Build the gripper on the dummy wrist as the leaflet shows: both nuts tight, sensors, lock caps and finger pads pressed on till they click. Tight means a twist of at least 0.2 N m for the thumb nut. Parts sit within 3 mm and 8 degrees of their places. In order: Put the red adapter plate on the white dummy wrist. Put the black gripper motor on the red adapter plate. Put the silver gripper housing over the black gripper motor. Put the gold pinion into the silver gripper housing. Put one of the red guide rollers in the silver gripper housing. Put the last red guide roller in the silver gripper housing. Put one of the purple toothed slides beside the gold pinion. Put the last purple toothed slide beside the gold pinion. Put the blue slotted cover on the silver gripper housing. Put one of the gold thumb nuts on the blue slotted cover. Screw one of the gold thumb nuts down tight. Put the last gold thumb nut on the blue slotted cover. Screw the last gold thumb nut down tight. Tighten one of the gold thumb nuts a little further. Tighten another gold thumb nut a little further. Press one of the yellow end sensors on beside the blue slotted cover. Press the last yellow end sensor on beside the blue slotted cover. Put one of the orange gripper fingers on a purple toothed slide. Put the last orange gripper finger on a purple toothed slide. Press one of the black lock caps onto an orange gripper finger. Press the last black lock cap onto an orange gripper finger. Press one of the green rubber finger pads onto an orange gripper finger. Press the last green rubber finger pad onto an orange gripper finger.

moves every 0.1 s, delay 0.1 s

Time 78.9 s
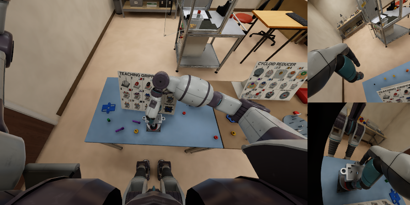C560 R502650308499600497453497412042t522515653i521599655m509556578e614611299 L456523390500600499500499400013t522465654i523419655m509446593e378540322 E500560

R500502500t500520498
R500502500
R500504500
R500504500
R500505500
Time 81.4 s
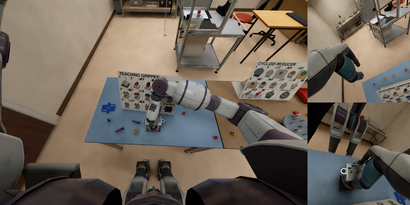C561 R502660308499600497452497412042t521515653i521600655m509556578e614614296 L457529386499600500489500401013t522465654i523419655m509446593e372539317 E500560

R500499500 L502534474500519499500e470512472
R500497500t500499500 L503537474500519499500e475522474
R501493500t500499500i500501500 L505538475500519499500e478525475
R500486501t500497500i500503500 L505537475500520499500
R500481500t500494500i500507500m500499504 L504537474500520499500e484529476
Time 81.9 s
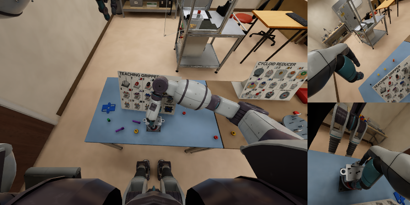C561 R502656309499600498452497412047t521512653i521603655m509556578e614613297 L459548373499600501456501410013t522465654i523419655m509446593e360548305 E500560

R500474499t500495500i500506500m500498508 L503537474500519499500e485530477
R503470501t500498500i500503500m500498509 L503537474499519498500
R513467506500501500500m500499509 L504537475499519499500
R526470512m500500506 L505537475500520499500
R539484516500501500500m500501504 L505537474500520499500
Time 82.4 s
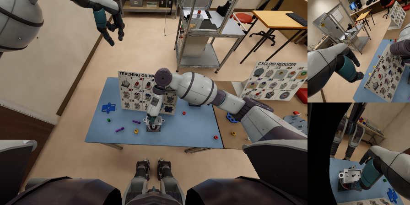C561 R509641311499600498452498413052t521509653i521608655m509554591e619607299 L462566359501600502428502430013t522465654i523419655m509446593e353560293 E500560

R547500519500501499500m500501502 L505537474499519499500
R550510520500502499500e535482481 L504537474499519499500
R550513521500502499500m500500501e533482480 L504537475500519499500
R549513521e530483480 L504537475500519499500
R548513520501501499500 L504537475499519499500
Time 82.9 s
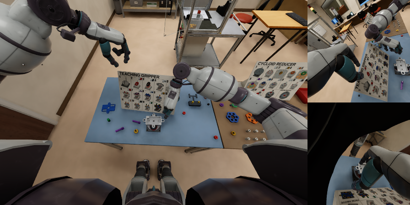C560 R532645321499600498449498414052t521509653i521608655m509554593e636598290 L464583348502600502411503455013t522465654i523419655m509446593e348568281 E500560

R548513520501502499500 L504536475499520499500
R548514520 L504536475500520500500
R546518519 L504537475500519500500
R541523517501501499500 L504537475499519500500
R529528512501502499500 L504537475499519499500
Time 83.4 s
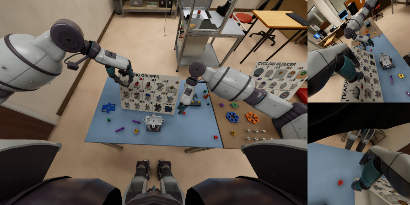C560 R557655332499600499447499415052t521509653i521608655m509554593e645592281 L466604333504600501400504491013t522465654i523419655m509446593e347574274 E500560

R517531507 L504536476499519499500
R507528503 L504536475499519500500
R502522501 L504536475499519500500e504512498
R500512500 L504536475499519500500
L504536475499519500500
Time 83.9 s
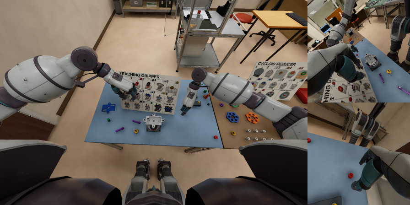C560 R560666333500600500446500416052t521509653i521608655m509554593e645595279 L468623320505600498403505525013t522465654i523419655m509446593e348581272 E500560

R499500500 L505536475500519500500
L505536475500519500500
L505536475499519500500
R500500500 L505536475499519500500
L504536477499519500500
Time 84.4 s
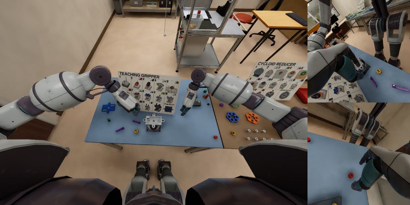C560 R560666333500600500446500416052t521509653i521608655m509554593e645595279 L471641307505600496417506556013t522465654i523419655m509446593e353590272 E500560

L504537477499519500500
L504538479499519500500
L504539482500519500500
L503539488500518500500
L502537493499515500500
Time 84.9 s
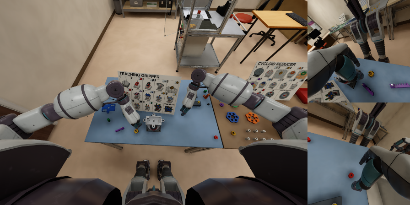C560 R560666333500600500446500416052t521509653i521608655m509554593e645595279 L472661298504600494440507580013t522465654i523419655m509446593e360600273 E500560

L501531497499509501500
L500524499500504501500
L500513500
hold
hold
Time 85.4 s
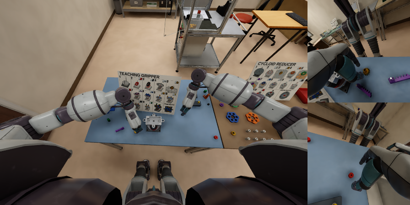C560 R560666333500600500446500416052t521509653i521608655m509554593e645595279 L472670297503600493445508583013t522465654i523419655m509446593e364605274 E500560

hold
hold
L497504495
L494508491
L495514491
L498517496
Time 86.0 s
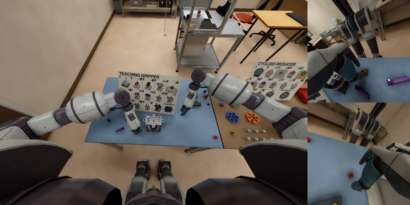C560 R560666333500600500446500416052t521509653i521608655m509554593e645595279 L471673295503600493445507583013t522465654i523419655m509446593e363605272 E500560

L500517499e501502499
L500512501
L500506501
hold
hold
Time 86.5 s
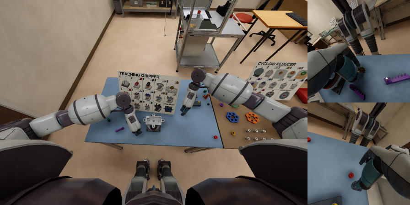C560 R560666333500600500446500416052t521509653i521608655m509554593e645595279 L471678295503600493445507583013t522465654i523419655m509446593e363606271 E500560

L500500500
hold
Rt500498500i500503500
Rt500491501i500510500
Rt500483500i500516499
Rt501481498i501515498
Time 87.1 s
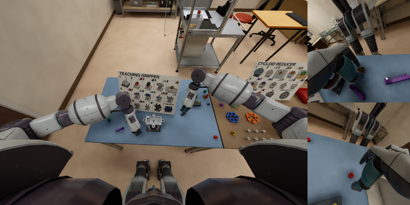C560 R560666333500600500446500416066t521499654i521618655m509554593e645595279 L471678295503600493445507583013t522465654i523419655m509446593e363606271 E500560

Ri501512498
hold
hold
Rt500499500
hold
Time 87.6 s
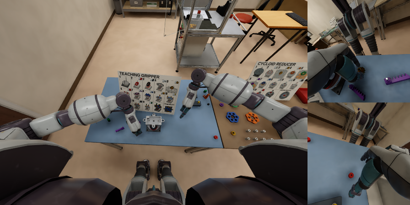C560 R560666333500600500446500416085t522486652i522630653m509554593e645595279 L471678295503600493445507583013t522465654i523419655m509446593e363606271 E500560

Rt500506502i500492502 Lt500497499
Rt500510502i500489502 Lt500493499i501504500
Rt500511501i500487501 L501501499
Rt500510500i500489500 Li501504500
Rt499509499i499490500 Lt500497500i500504500
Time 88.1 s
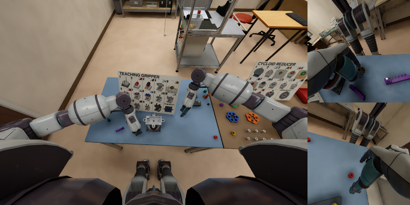C560 R560666333500600500446500416065t522499654i522615654m509554593e645595279 L471678294503600493445507583004t522459653i524423655m509446593e363606271 E500560

Rt499510500i499490500 Li500504500
Rt500510500i500490496 Lt499497500i500504500
Rt500509497i501489490 Lt499502500i500505500
Rt501510490i502490485 Lt500498499i500503499m500500499
Rt502510485i503491485 Lt501493498i501507498m500500496
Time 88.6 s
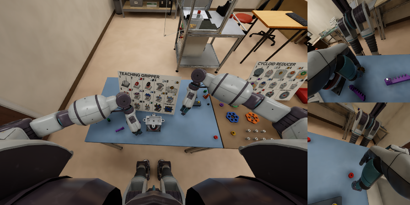C560 R560666333500600500446500416037t522517647i523595642m509554593e645595279 L471678294503600493445507583002t521458653i524427655m509446592e363606271 E500560

Rt502509485i502492491 L500501500t502488496i502509496
Rt502507489i502491496 L500499500t501489497m500500496
Rt501506494i501498499 L500497500t501489497i502510496m500500496
Ri500497499 L500488500t501493499i501508498m500500496
Ri500498500 L500476500501499500500t501497500i500505499m500500496
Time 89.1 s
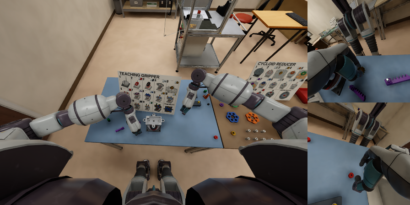C560 R560666333500600500446500416024t524526634i525587635m509554593e645595279 L471676294503600493445507583000t521456652i524426655m509445586e363605271 E500560

Rt500501500 L500463500501496500500m500500496
Rt500503500 L500455499500492500500t501495498i500506498m500500496
Rt500501500 L500450499499488499500t501493498i501507498m500500496
Rt500503499i501497499m500500498 L502449500499485499500t501492498i501508498m500499497
Rt500502500i500500499m499500500 L511453505500484500500t501491497i501509497m500499498
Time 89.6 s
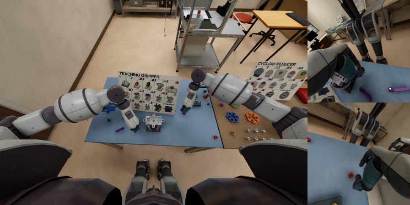C560 R560666333500600500446500416020t524529633i526584635m509554592e645595279 L471654294504600495432507573000t521457653i524427655m509445580e356597270 E500560

Rt500501500i500499500m500500501 L523459509500484500500t502490497i502510497
Rt500502500i500502500m500500501 L535472515499483499500t502489497m500500499
Ri500501501 L543485518499483499500
L546495519500484499500
L545500518500485499500t502490497i501511496
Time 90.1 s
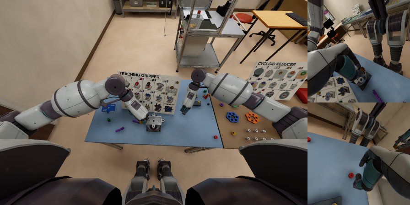C561 R560666333500600500446500416017t525532633i526585635m508554593e645595279 L491641303505600496413507548000t522456653i525427655m509444579e364601278 E500560

L538508515500486499500
L530514512501488499500
L518518508501493499500e511511502
L508519504
L502514501
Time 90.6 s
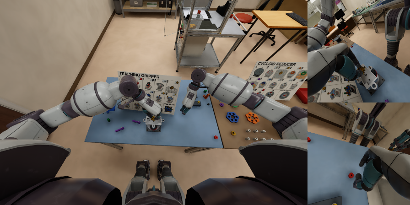C560 R560666333500600500446500416017t525532633i526585635m508554593e645595279 L502649307506600496407507536000t521456653i524427655m509444579e373609282 E500560

hold
L500501500
hold
hold
hold
hold
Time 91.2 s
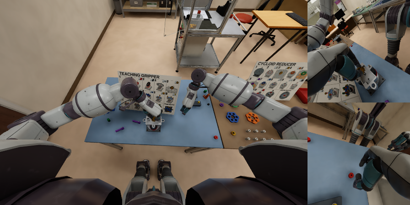C560 R560666333500600500446500416017t525532633i526585635m508554593e645595279 L502649307507600497407507536000t521456653i524427655m509444579e373609281 E500560

L499502500501497500500
L499504501502494500500
L499505500502493500500
L499504500
L499504500
L500503500
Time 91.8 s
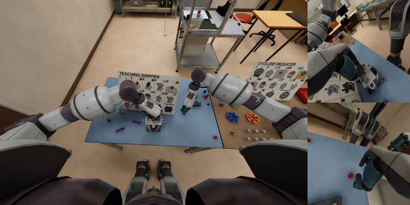C560 R560666333500600500446500416017t525532633i526585635m508554593e645595279 L502651307507600499405507529000t521456653i524427655m509444579e371610279 E500560

L500503500
L500502500
L500502500
L500503499
L500505500
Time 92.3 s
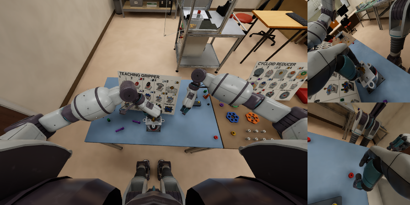C560 R560666333500600500446500416017t525532633i526585635m508554593e645595279 L502653307507600499405507529000t522456653i524427655m509444579e371610278 E500560

L500506500
L500505500
L500505500
L500505500
L500506500
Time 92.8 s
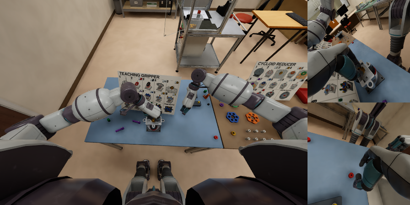C560 R560666333500600500446500416017t525532633i526585635m508554593e645595279 L502656307507600499405507529000t522456653i524427655m509444579e371611277 E500560

L500505500
L500503500
L500502500
hold
hold
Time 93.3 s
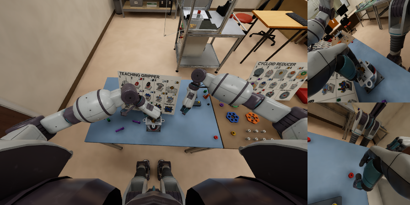C560 R560666333500600500446500416017t525532633i526585635m508554593e645595279 L502657307507600499405507529000t522456653i524427655m509444579e371612277 E500560

L500500500
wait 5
R499498501 Lt502494498i501506498
R499497501501500501500 Lt500499500i500501500
R500506501503500505500 L500499500t500501500i500499500
R501517499506500510500
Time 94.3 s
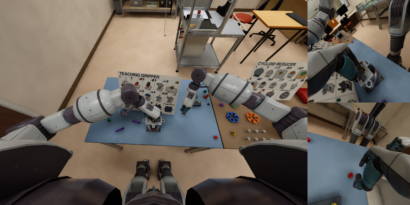C561 R560666333497600502446500416017t525532633i526585635m508554593e646595278 L502657307507600499405507529002t522458653i524426655m509444579e372612277 E500560

R502522498508500514500 L500497500t500501500i500499500
R502521498510500515500 L500493500t500501500i500499500
R502520499510500515500 L500486500t500504500i499496500
R502518499509500513500 L500481500
R501511500506501508500 L499476500500503500500m500500502
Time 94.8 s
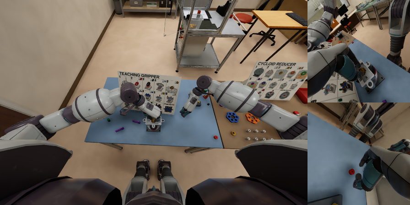C560 R559676334476596515447500415017t525532633i526585635m508554593e651597266 L501653307507600500405507529006t521460653i524423655m509444579e371610278 E500560

L499474499501507499500t500502500m500501509
L497474500502513498500i500499500m500501506
L493476500503517498500m500500509
L488478502503518498500m500500507
L483482502503519497500
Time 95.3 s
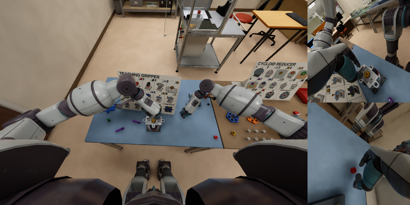C561 R559677334472594519446501416017t525532633i526585635m508554593e651597264 L499639307510599502414508550009t521463653i523421655m509446590e370604284 E500560

L478488502502519497500
L475492502502519497500
L473497503502519497500m500500501
L473501503502519497500
L474505503501519497500
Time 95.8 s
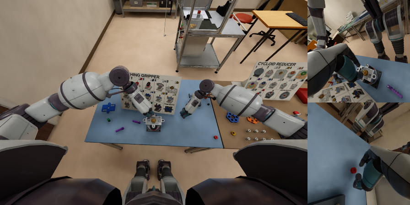C560 R559677334472594519446501416017t525532633i526585635m508554593e651597265 L488635309517598503433510574009t521463653i523421655m509446593e365598284 E500560

L475509503501519497500
L478515504501519497500
L482519503501518497500
L487523502501518497500
L491526502501519497500
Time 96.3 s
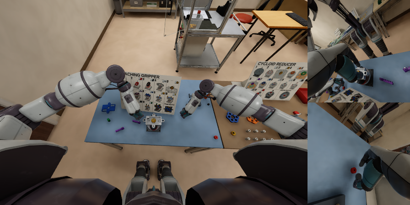C560 R559677334472594519446501416017t525532633i526585635m508554593e651597265 L477643310525597498464511593009t521463653i523421655m509446593e364598283 E500560

L495527502500519496500
L498527502500519496500
L499527501500519497500
L500526501500518497500
L500526501499518497500
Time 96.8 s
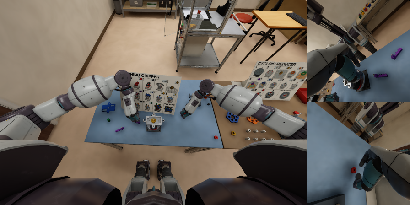C560 R559677334472594519446501416017t525532633i526585635m508554593e651596264 L475655310530595489495513599009t521463653i523421655m509446593e371603286 E500560

L500526501499517497500
L500525501500512498500
L501522501
L500513499
R500500499
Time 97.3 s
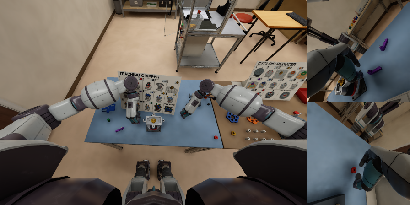C561 R559677334472594519446501416017t525532633i526585635m508554593e651597264 L475667310531593482515514598009t521463653i523421655m509446593e376608288 E500560

L500500500
hold
hold
hold
R501506498499499501500
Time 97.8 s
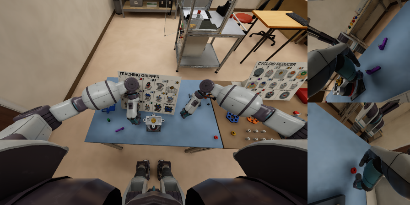C560 R559678334472594519446501416017t525532633i526585635m508554593e651596264 L476668310531593483515513598009t521463653i523421655m509446593e376608288 E500560

R503511497
R503513497
R502510500
R500507500
hold
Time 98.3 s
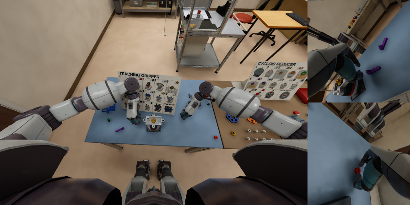C560 R560683333471594518447499415017t525532633i526585635m508554593e650598264 L475668310531593483515513598009t521463653i523421655m509446593e376608288 E500560

hold
hold
Rt499503501i500496500
Rt499504500i500495500
Rt500504500i501495500
Rt500503500i501495500
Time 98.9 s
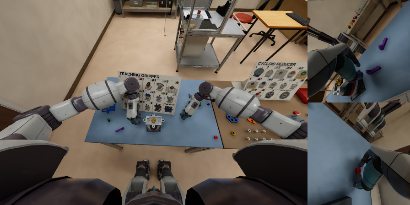C560 R560683333471594518447499415011t524535633i526580636m508554593e650598264 L475668310531593483515513598009t521463653i523421655m509446593e376608288 E500560

Ri500495500
Rt500502500i500495500
Rt500499500i500498500
Rt500500499i500498499m500500499
Rt501502498i501497498m500499496
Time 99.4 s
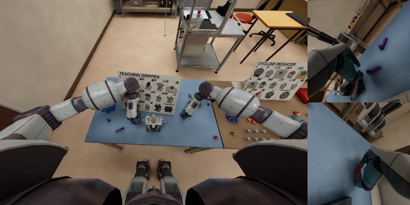C560 R560683333471594518447500416008t524536634i526576636m508554593e651598264 L476668310531593483515513598009t521463653i523421655m509446593e376608288 E500560

hold
Rt501504499i501496499m500500496
R500500500t500503500m500500496
Rm500500496
Rt500505499i500496498m500500496
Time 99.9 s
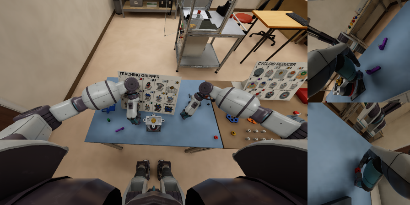C560 R560683333471594518447500416006t524537633i527574635m509554587e651598264 L476668310531593483515513598009t521463653i523421655m509446593e376608288 E500560

Rm500500496
Rm500500496
Rm500500497
Ri501495499m500501497
hold
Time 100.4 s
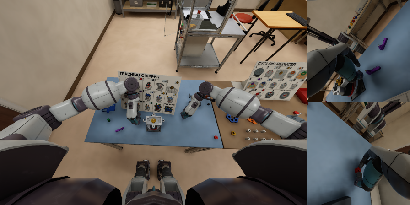C560 R560682333471594518446500416006t524538633i527574635m509554580e651598264 L476668310531593483515513598009t521463653i523421655m509446593e376608288 E500560

hold
R500500500
R500499500
R500490500
R500477501
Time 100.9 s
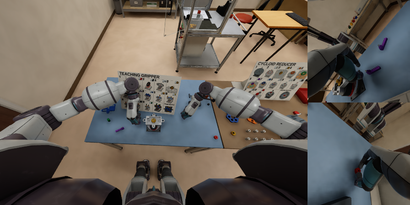C560 R560682332471594518446499416006t524537633i527574636m509555579e651598264 L476668310531593483515513598009t521463653i523421655m509446593e376608288 E500560

R498462500500499500500t501505498m500501499
R493453497500497500500e509482505
R483451492500495500500
R472456488500495500500
R462464483499495500500
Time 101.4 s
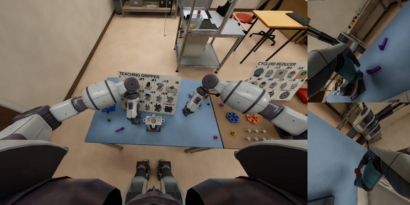C560 R554659330470594517451501413007t524537633i527574636m509556578e654591266 L475668310531593483515513598009t521463653i523421655m509446593e376608288 E500560

R455472480499494500500
R452478478499494501500
R450480478500494501500
R451480478500494500500
R451480478500494500500e475514526
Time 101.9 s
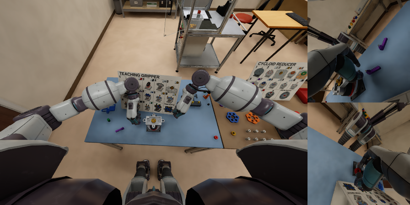C560 R532648319469594515459501409007t524537633i527574636m509556578e645598276 L475668310531593483515513598009t521463653i523421655m509446593e376608288 E500560

R451485478500495501500
R452495479500495501500
R461510481499495500500
R477525489500495500500
R491531495
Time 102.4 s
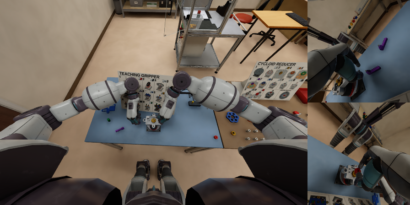C560 R510646309468594511468501405007t524537633i527574636m509556578e631607286 L476668310531593482515513598009t521463653i523421655m509446593e376608288 E500560

R498529498500499501500
R500519499
R500510500
hold
hold
